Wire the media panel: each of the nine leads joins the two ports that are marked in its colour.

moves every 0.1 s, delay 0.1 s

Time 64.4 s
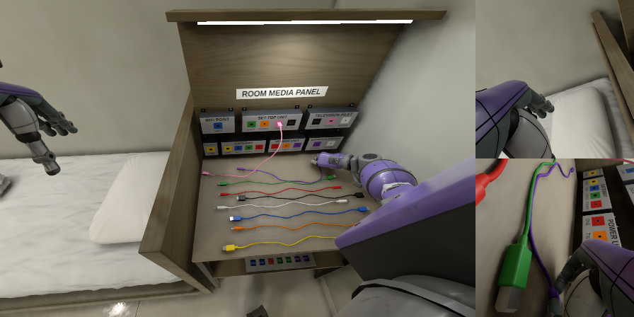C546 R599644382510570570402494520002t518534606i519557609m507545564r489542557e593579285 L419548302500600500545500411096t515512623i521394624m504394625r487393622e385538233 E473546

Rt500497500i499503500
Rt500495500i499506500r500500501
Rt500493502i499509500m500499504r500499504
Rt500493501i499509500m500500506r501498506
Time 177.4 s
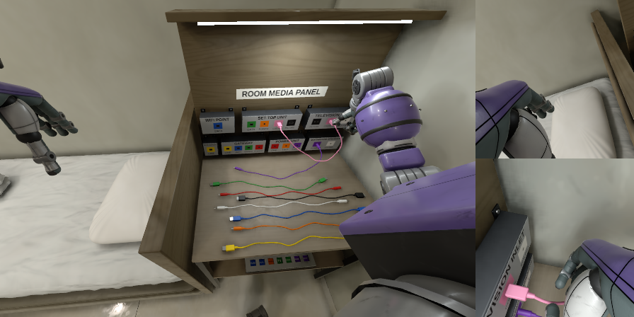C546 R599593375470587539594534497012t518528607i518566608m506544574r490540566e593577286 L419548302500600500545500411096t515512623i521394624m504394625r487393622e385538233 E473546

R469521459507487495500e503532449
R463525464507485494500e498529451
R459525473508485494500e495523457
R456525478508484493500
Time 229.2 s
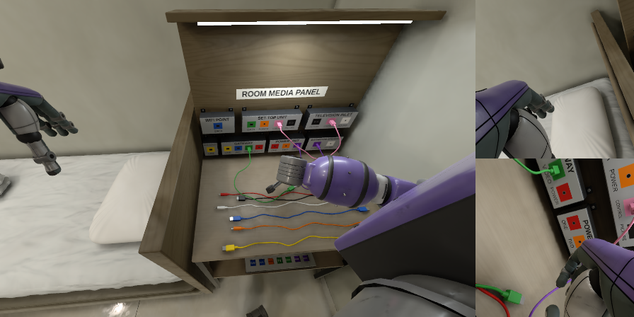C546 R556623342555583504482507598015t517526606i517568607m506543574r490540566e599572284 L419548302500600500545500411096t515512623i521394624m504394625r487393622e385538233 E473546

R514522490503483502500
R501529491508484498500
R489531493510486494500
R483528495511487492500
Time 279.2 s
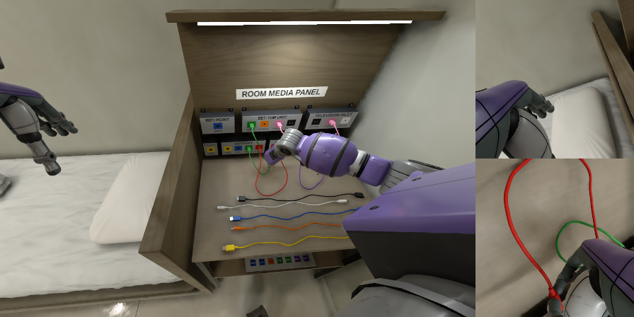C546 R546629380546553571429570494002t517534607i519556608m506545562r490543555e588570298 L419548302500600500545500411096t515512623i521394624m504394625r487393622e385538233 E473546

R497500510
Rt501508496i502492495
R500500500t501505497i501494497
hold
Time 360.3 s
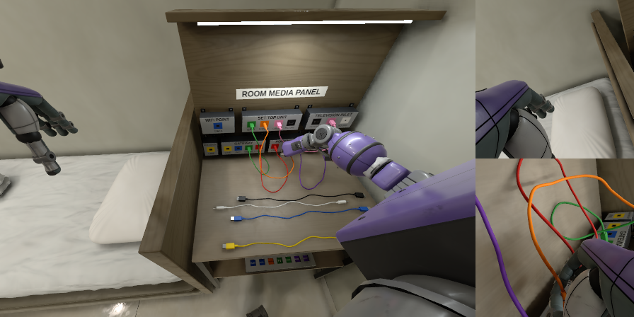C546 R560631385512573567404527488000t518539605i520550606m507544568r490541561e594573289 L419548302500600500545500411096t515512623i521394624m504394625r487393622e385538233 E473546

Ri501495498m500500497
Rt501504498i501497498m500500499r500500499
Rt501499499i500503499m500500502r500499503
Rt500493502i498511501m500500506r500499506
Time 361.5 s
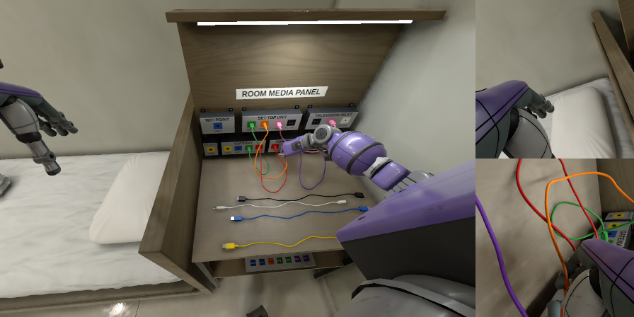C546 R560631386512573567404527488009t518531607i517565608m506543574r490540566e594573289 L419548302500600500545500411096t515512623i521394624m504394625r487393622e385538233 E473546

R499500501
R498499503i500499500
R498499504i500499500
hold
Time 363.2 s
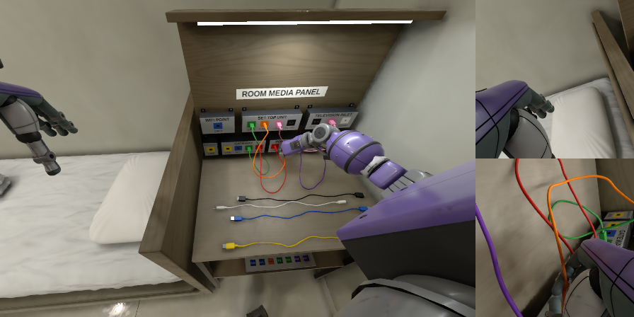C546 R559631387512573567405527488000t518536607i519555609m506544574r490540566e593573291 L419548302500600500545500411096t515512623i521394624m504394625r487393622e385538233 E473546

Rt500503500i501495499
Rt500504500i501495499
Rt500505499
Ri500497498
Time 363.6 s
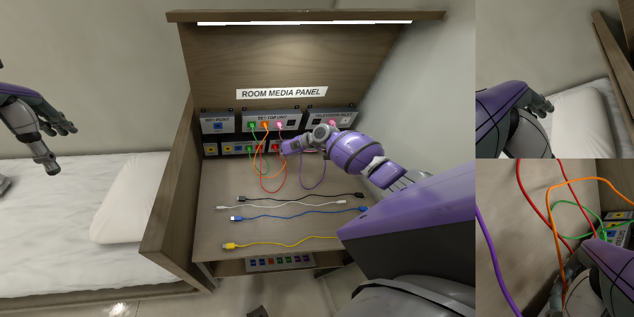C546 R559631387512573567405527488000t518539607i520550609m506544574r490540566e593573291 L419548302500600500545500411096t515512623i521394624m504394625r487393622e385538233 E473546

Rt500505499
R501500501t500506499
hold
R500500501t501506499
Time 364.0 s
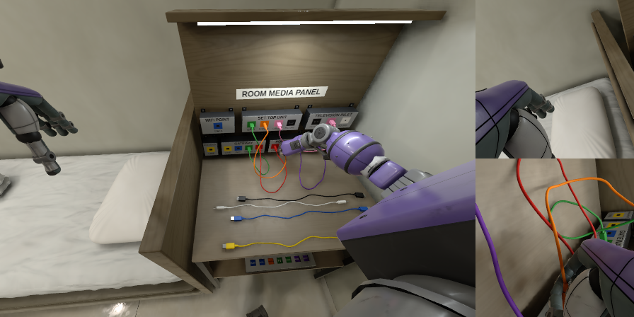C546 R559631386512573567405527488000t517541608i519551609m506544574r490540566e593574290 L419548302500600500545500411096t515512623i521394624m504394625r487393622e385538233 E473546

R500500501t501502498i501498498
Rt501506496i501494496m500500499r500500498
Rt502512492i503488492m500500497r500500497
Rt503518488i504484488r500500497
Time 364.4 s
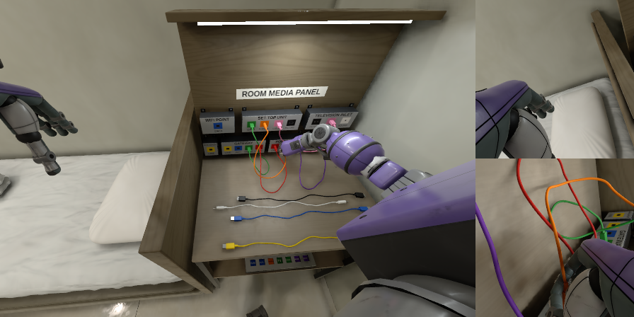C546 R559631386512573567405527488000t517541607i519552608m506544574r490540565e593574290 L419548302500600500545500411096t515512623i521394624m504394625r487393622e385538233 E473546

Rt503518487i504483487m500500497r500500497
Ri504484488m500500497r500500497
Rm500500497r500500497
Rm500500497r500500497
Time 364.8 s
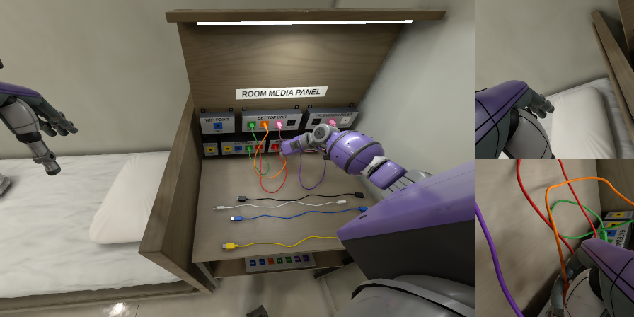C546 R559631387512573567405527488000t517542607i519551608m506544570r490541562e593574290 L419548302500600500545500411096t515512623i521394624m504394625r487393622e385538233 E473546

Rm500500497r500501497
Rm500500497r500501497
Rm500500497
Rm500500497r500501498
hold
Rm500501498r500501499
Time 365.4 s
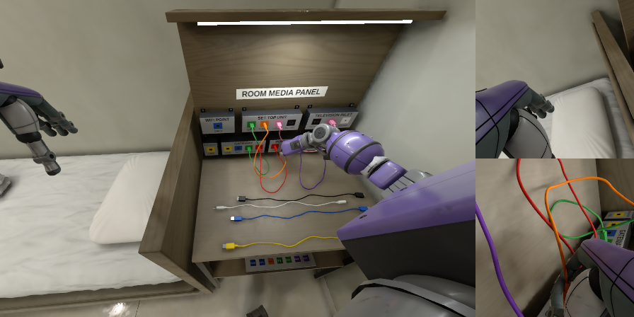C546 R559631387512573567404527488000t517542607i519551608m507544565r490542557e593574290 L419548302500600500545500411096t515512623i521394624m504394625r487393622e385538233 E473546

Rr500501499
hold
hold
hold
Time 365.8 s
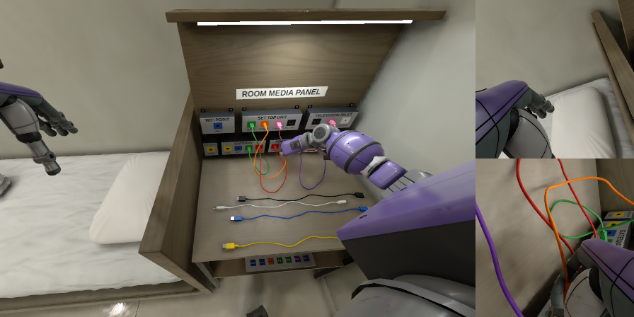C546 R559631387512573567404527488000t517542607i519551608m507545563r490543556e593574290 L419548302500600500545500411096t515512623i521394624m504394625r487393622e385538233 E473546

hold
hold
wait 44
R502500500500500494500
R503500500501500488500
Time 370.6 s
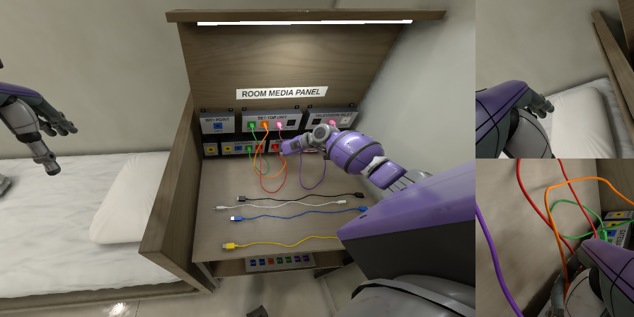C546 R559631387513573567405528488000t517542607i519551608m507545563r490543556e593574290 L419548302500600500545500411096t515512623i521394624m504394625r487393622e385538233 E473546

R504500500501500484500
R504500500501500483500
R504500500501500487500
R504501500501500492500
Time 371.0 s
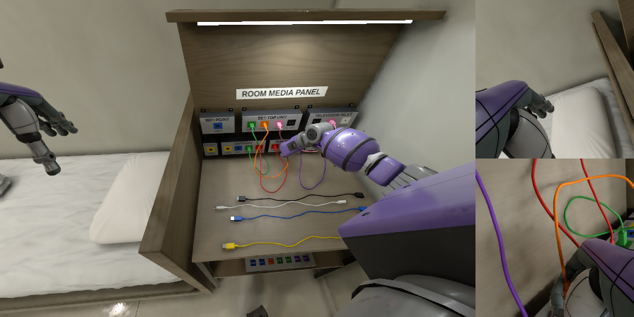C546 R561631387528567568413548489000t517542607i519551608m507545563r490543556e593571292 L419548302500600500545500411096t515512623i521394624m504394625r487393622e385538233 E473546

R504502500500500496500
R502504501500500498500
R501505501
R500506500
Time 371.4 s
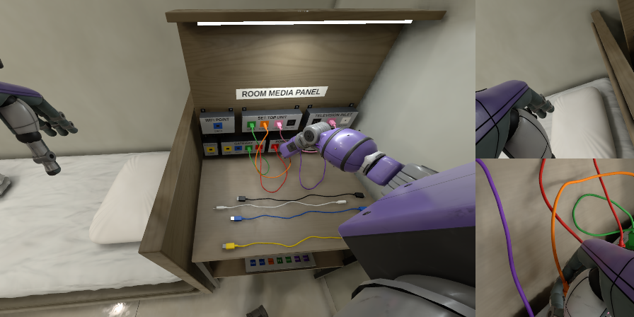C546 R562632387532565569416553489000t517542607i519551608m507545563r490543556e593571293 L419548302500600500545500411096t515512623i521394624m504394625r487393622e385538233 E473546

R498506500
R496506500
R496503501
hold
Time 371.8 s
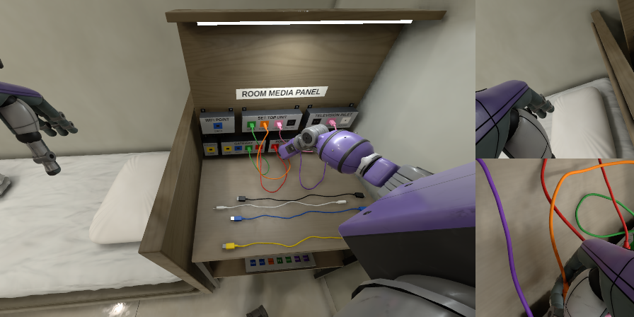C546 R561634387532565569416553489000t517542607i519551608m507545563r490543556e592572293 L419548302500600500545500411096t515512623i521394624m504394625r487393622e385538233 E473546

hold
hold
hold
hold
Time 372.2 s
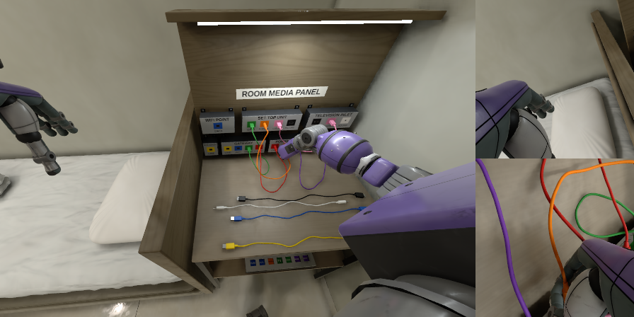C546 R561634387532565569416553489000t517542607i519551608m507545563r490543556e591573293 L419548302500600500545500411096t515512623i521394624m504394625r487393622e385538233 E473546

hold
hold
hold
hold
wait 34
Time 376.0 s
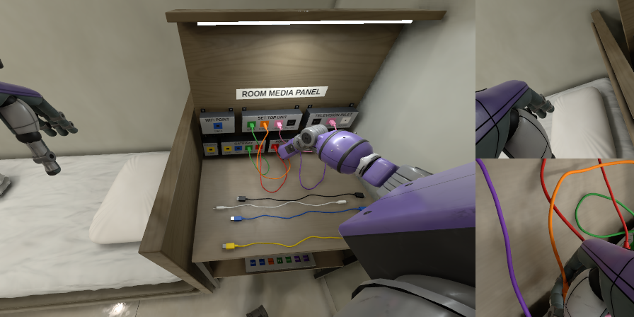C546 R561634387532565569416553489000t517542607i519551608m507545563r490543556e591573293 L419548302500600500545500411096t515512623i521394624m504394625r487393622e385538233 E473546

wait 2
R500500497500501503500
R500501493500501505500
R500501490500502507500
R500502489500502509500
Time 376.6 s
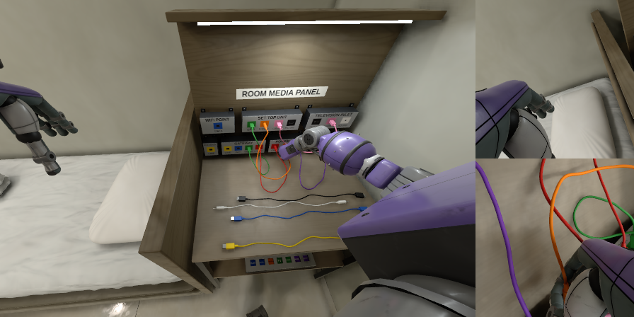C546 R561634385530567568413549490000t517542607i519551608m507545563r490543556e593573292 L419548302500600500545500411096t515512623i521394624m504394625r487393622e385538233 E473546

R500502490500502510500
R501503490500503509500e511496491
R501503492500503509500
R500504493500502509500
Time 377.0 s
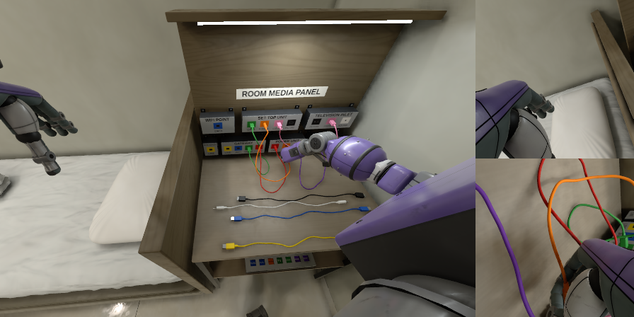C546 R561635380523571567407536494000t517542607i519551608m507545563r490543556e598571287 L419548302500600500545500411096t515512623i521394624m504394625r487393622e385538233 E473546

R500503495501502509500
R500504494501502510500
R500504494500502510500
R500505494500503509500
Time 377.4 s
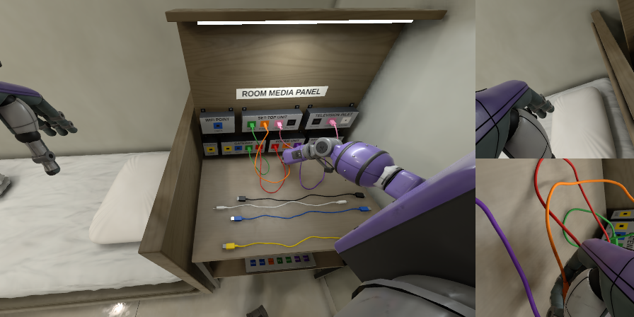C546 R561637378515573567403523497000t517542607i519551608m507545563r490543556e599572283 L419548302500600500545500411096t515512623i521394624m504394625r487393622e385538233 E473546

R500505494500503509500
R500505494500502509500
R501506494500502509500
R501508495501502509500
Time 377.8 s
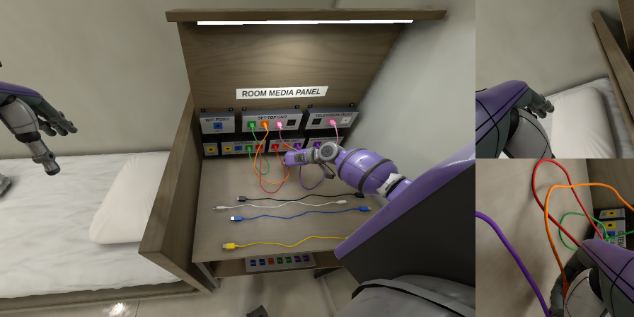C546 R561639376509574567401512500000t517542607i519551608m507545563r490543556e600575280 L419548302500600500545500411096t515512623i521394624m504394625r487393622e385538233 E473546

R500510495501503510500
R500511494500503509500
R500509495500502507500
R500507496500501506500
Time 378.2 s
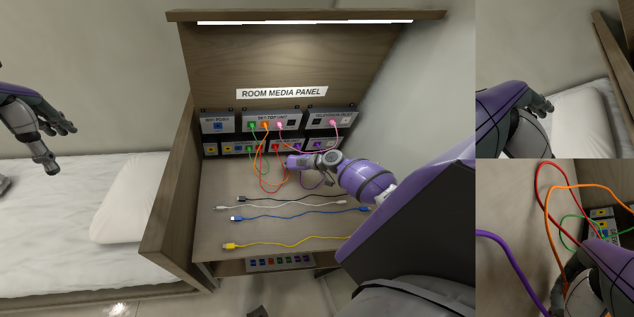C546 R560642374502574567400499504000t517542607i519551608m507545563r490543556e597580276 L419548302500600500545500411096t515512623i521394624m504394625r487393622e385538233 E473546

hold
hold
hold
hold
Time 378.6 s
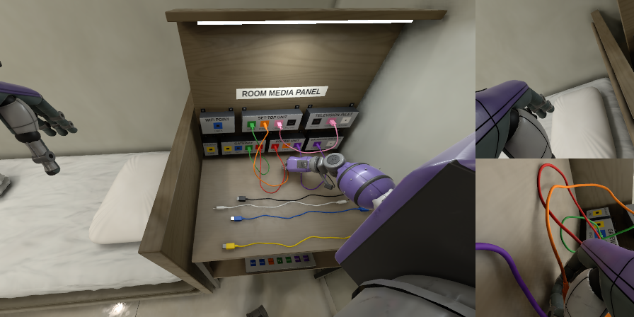C546 R560644373499574567400495504000t517542607i519551608m507545563r490543556e596583274 L419548302500600500545500411096t515512623i521394624m504394625r487393622e385538233 E473546

hold
hold
hold
hold
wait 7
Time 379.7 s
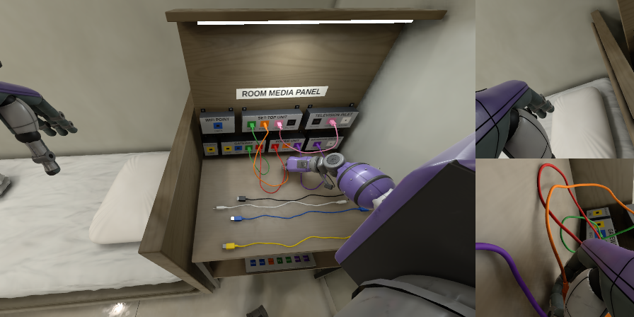C546 R560644373499574567400495504000t517542607i519551608m507545563r490543556e596583274 L419548302500600500545500411096t515512623i521394624m504394625r487393622e385538233 E473546

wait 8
R500499500
R500498500t502511492i502490492m500500502r500499502
Rt500495498i499507498m500498506r500499505
Rt499481500i497521499m500499507r500497509
Rt498478502i497524501r500498508
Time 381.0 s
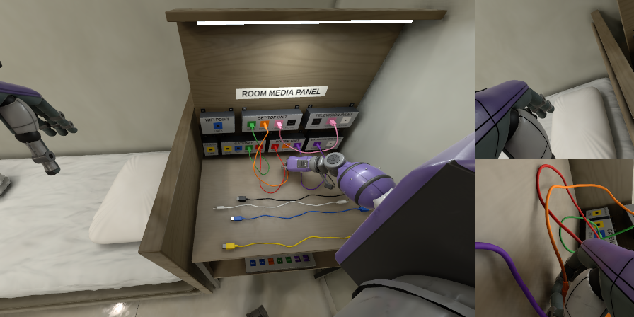C546 R560643373499574567400495504000t517540605i519554607m507544566r490542559e596583274 L419548302500600500545500411096t515512623i521394624m504394625r487393622e385538233 E473546

Rt499481501i497520500m500500504
Rm500500506r500500502
Ri500502500r500500501
Ri500499500m500500503
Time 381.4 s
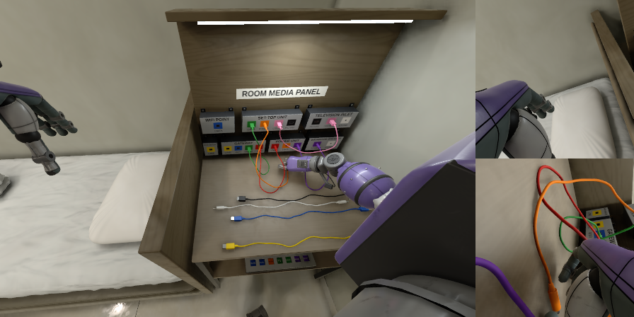C546 R560643373499574567400495504027t516519607i516578607m507544573r490540566e596583274 L419548302500600500545500411096t515512623i521394624m504394625r487393622e385538233 E473546

hold
Ri500499500
hold
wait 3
R500501500501508500500t501505500i501495500
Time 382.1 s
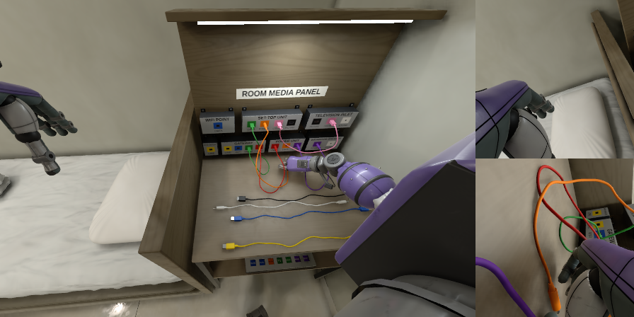C546 R560643373499574567400495504027t516518607i516576607m507544575r490540566e596583274 L419548302500600500545500411096t515512623i521394624m504394625r487393622e385538233 E473546

R499502500501515500500i501490500
R498502500501516500500i501495500e510490497
R497502500502513500500i500495500
R498503500
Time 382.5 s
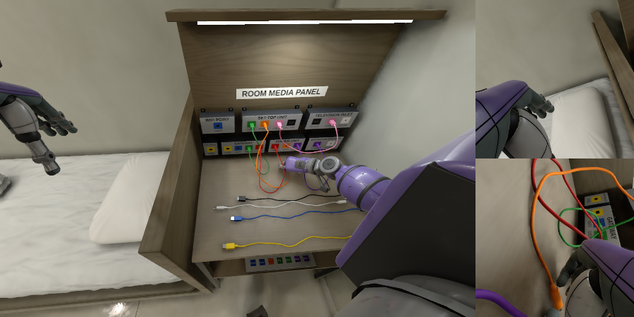C546 R560644373510574567402495520018t517523607i517568607m507544575r490540566e598581273 L419548302500600500545500411096t515512623i521394624m504394625r487393622e385538233 E473546

R499504499t500501500
Rt501503500i500499500
Rt501504500
Rt501501500i500498500m500500499
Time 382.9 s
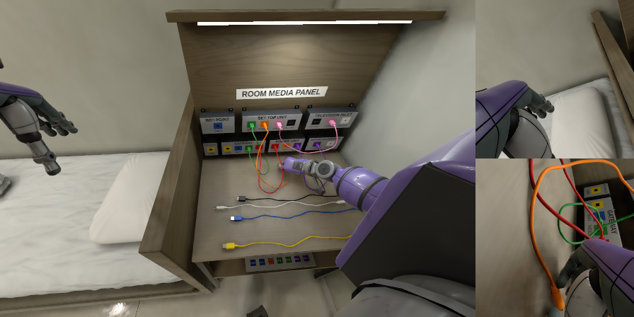C546 R560645374514573567403495526015t516525606i517566607m507544575r490540566e599580273 L419548302500600500545500411096t515512623i521394624m504394625r487393622e385538233 E473546

Rt501506498i501493497m500500497r500500498
Rt502507498i502492497r500500497
Rt502509497i502491496m500500497r500500497
R500501500500501500500t502508498i501493498m500500497r500500497
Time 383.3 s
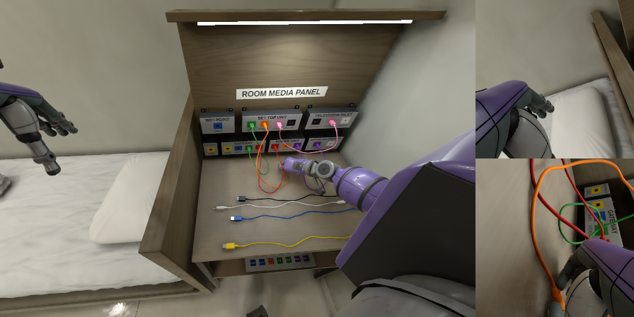C546 R560645373514573567403495525006t516531604i519560605m507544572r490540564e599580273 L419548302500600500545500411096t515512623i521394624m504394625r487393622e385538233 E473546

Rt502506499i501494499m500500497r500500497
Rm500500497
R500501501t502508498i501493498m500500497r500500497
Rt501509497i501492497m500500497
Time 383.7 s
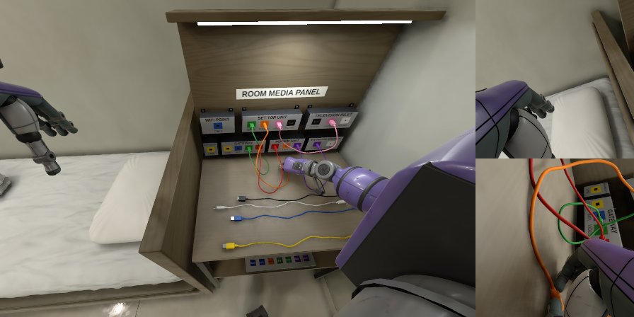C546 R560645373514573567404495526002t517534605i519558606m507544568r490540560e600580273 L419548302500600500545500411096t515512623i521394624m504394625r487393622e385538233 E473546

Ri501491497m500500497r500501497
Rt501509496i501490496m500500497
R500502500r500501498
R500502500500499500500
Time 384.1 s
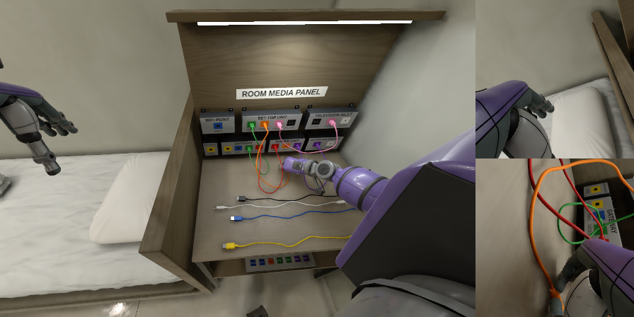C546 R560645374514573567404495526001t517534606i519557607m507544564r490541557e600580273 L419548302500600500545500411096t515512623i521394624m504394625r487393622e385538233 E473546

R502499501499497499500t502510495i502490495m500501499r500501499
R503495501499495498500
R504491501500493496500
R504487501500491496500
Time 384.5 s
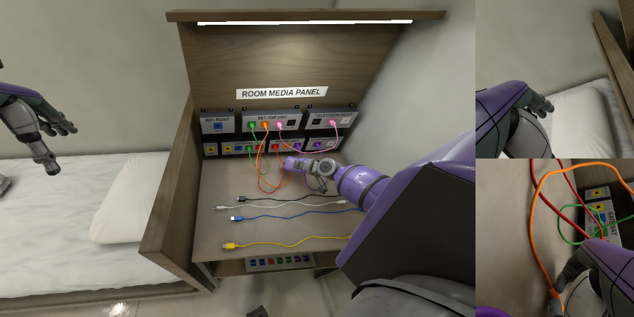C546 R561643373512573567402497522002t517534606i519557607m507545563r490542556e600579273 L419548302500600500545500411096t515512623i521394624m504394625r487393622e385538232 E473546

R503486503499490495500
R502485505499490495500
R501484507499490495500
R500485507499491496500t502511495i502490495r500501499
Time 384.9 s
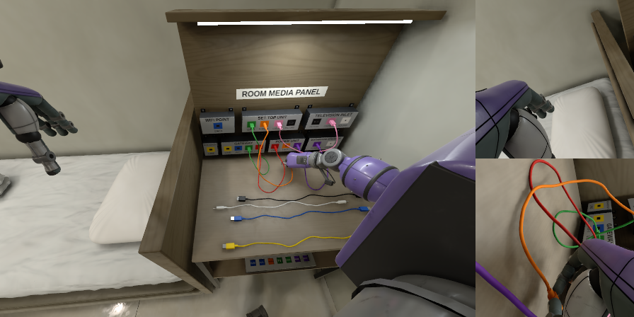C546 R562638375508573568400504508001t517534606i519556607m507545563r490542556e601576276 L419548302500600500545500411096t515512623i521394624m504394625r487393622e385538233 E473546

R498484510500492496500
R496486512500492497500
R494486515499493497500
R493489516499495498500
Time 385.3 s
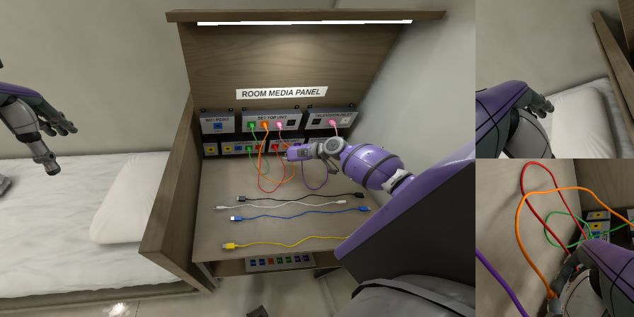C546 R560631380503573568401509495001t518535607i520556608m507545563r490543555e600573283 L419548302500600500545500411096t515512623i521394624m504394625r487393622e385538233 E473546

R494492515
R496496511
R499498506500500500500
hold
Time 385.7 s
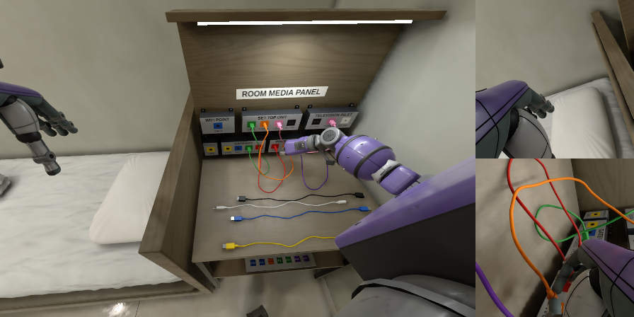C546 R558628385502573568401510493001t518535607i520556608m507545563r490543555e597573286 L419548302500600500545500411096t515512623i521394624m504394625r487393622e385538233 E473546

hold
hold
R499499503
R498497506
R498497507
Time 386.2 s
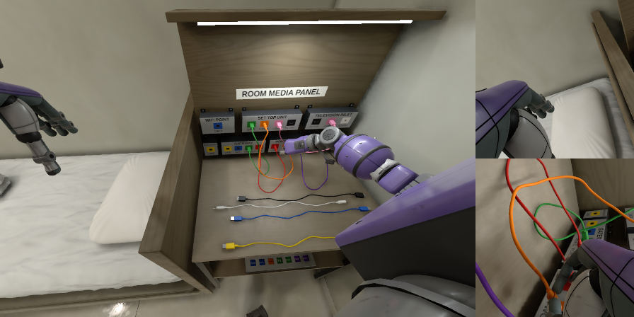C546 R558628386502573568401510493001t518535607i520556608m507545563r490543555e596573287 L419548302500600500545500411096t515512623i521394624m504394625r487393622e385538233 E473546

R499499506
R500500505
R500500505
R500500505t501511494i501489494
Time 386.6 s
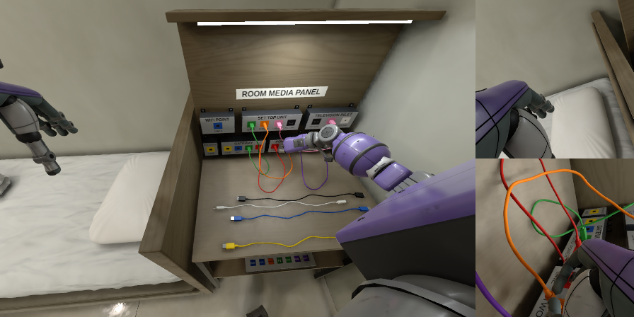C546 R558628388502573568401510493000t518535607i520556608m507545563r490543555e595573289 L419548302500600500545500411096t515512623i521394624m504394625r487393622e385538233 E473546

hold
Rt500507497
Ri501494497
Rt499501502i500499502m499499511r500497511
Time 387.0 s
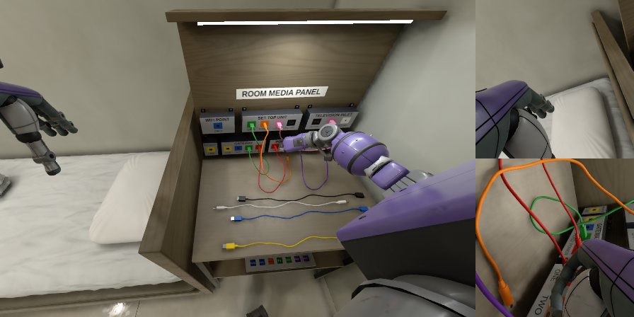C546 R558628389502573568401510493000t518540604i520551605m507545563r490543555e594573290 L419548302500600500545500411096t515512623i521394624m504394625r487393622e385538233 E473546

R500500499t499496502i498507503m500499508r500498508
R501502497499502502500t499490502i498513502
R502505495498504504500t500489500i498514500m500500502r500500503
R502508493498506505500m500500502
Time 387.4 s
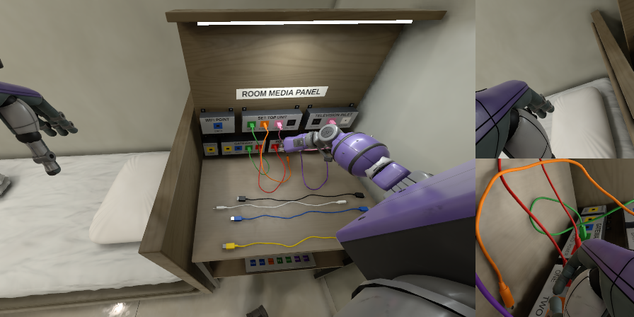C546 R558628388502574568401508494003t517534607i518560608m507544571r490541563e594574289 L419548302500600500545500411096t515512623i521394624m504394625r487393622e385538233 E473546

R502509493498506506500
R501510493498506506500m500500502
R501512494498506506500
R502515496498505506500
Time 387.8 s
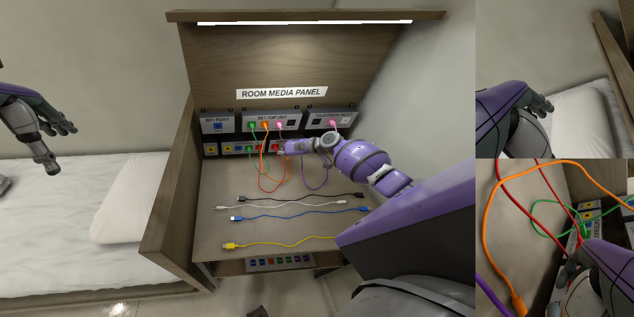C546 R558632385502576565400500503012t518528606i517566607m507543574r490540566e595576286 L419548302500600500545500411096t515512623i521394624m504394625r487393622e385538233 E473546

R503519498498504505500
R504519500
R505517502500501500500t500499500
R504511502i500499500
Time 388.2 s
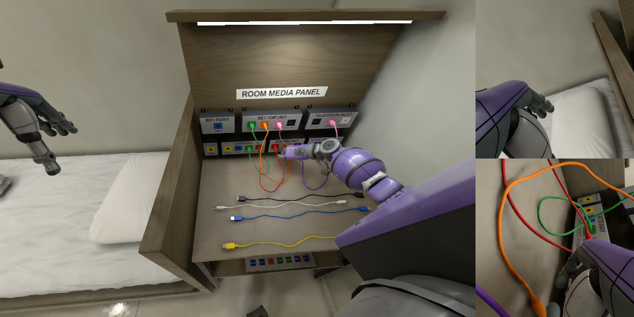C546 R560639384500577563400494507012t518528606i517567608m506543574r490540566e592580285 L419548302500600500545500411096t515512623i521394624m504394625r487393622e385538233 E473546

hold
R501500500500500500500
hold
Rt499500501
R500500501
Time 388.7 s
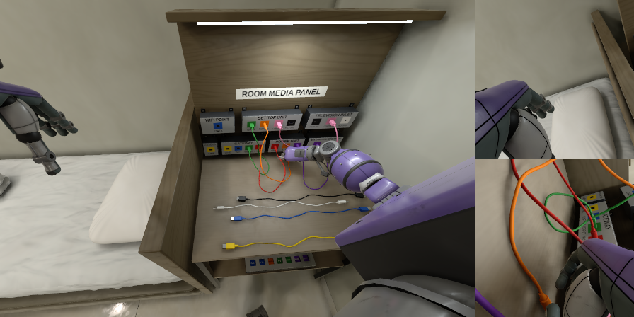C546 R561641384501577563400495508012t518528606i517566608m506543574r490540566e590581285 L419548302500600500545500411096t515512623i521394624m504394625r487393622e385538233 E473546

R502501503
R504503505500501500500
R504506504
R503509502
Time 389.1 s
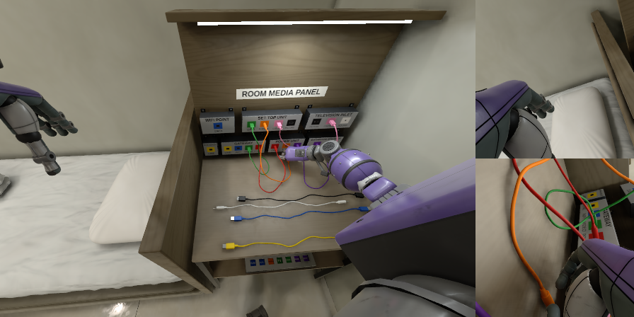C546 R562642386502577563401495509012t517528607i517566608m506543574r490540566e589581286 L419548302500600500545500411096t515512623i521394624m504394625r487393622e385538233 E473546

R501509501t501500499
R500507500
R500504500
hold
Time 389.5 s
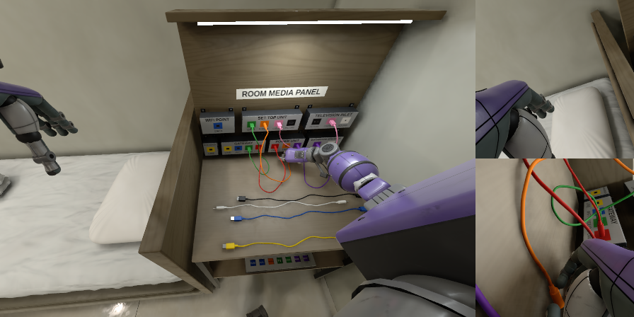C546 R562645386502577564401495509012t517528606i517566608m506543574r490540566e587583287 L419548302500600500545500411096t515512623i521394624m504394625r487393622e385538233 E473546

hold
Rt501502501i500497500
R500502499t501504501i500495500
R500503499
Ri501495500
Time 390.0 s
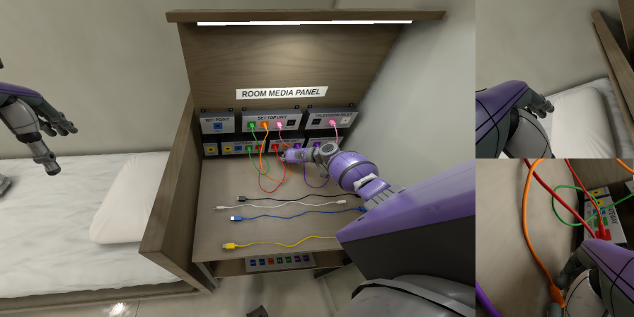C546 R562645386502577564401495509008t516530606i518563608m506543574r490540566e587583287 L419548302500600500545500411096t515512623i521394624m504394625r487393622e385538233 E473546

Rt502503500i501495500
hold
Rt501503500i500495500
Ri500495500
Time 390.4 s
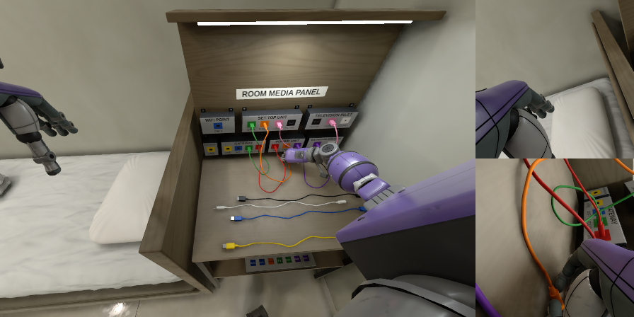C546 R562645386502577564401495509003t517533606i518558608m506543574r490540566e587583287 L419548302500600500545500411096t515512623i521394624m504394625r487393622e385538233 E473546

Ri500498500
Rt501503498i501496498m500500499
R501503500t502508496i502491495m500500497r500500497
Rt502512494i502488493
